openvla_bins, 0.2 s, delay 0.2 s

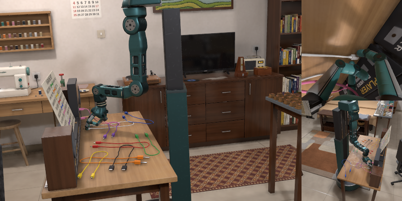R -369 166 2067, -53 83 17, -84 -51 -16, 35, tips 0 30 107, 21 12 152, -21 12 152. Base. Camera 628, -5 -97 -23

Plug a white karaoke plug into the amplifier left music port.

128 128 128 128 128 128 11 128 128 128 120 123 122 136 123 122 128 128 128
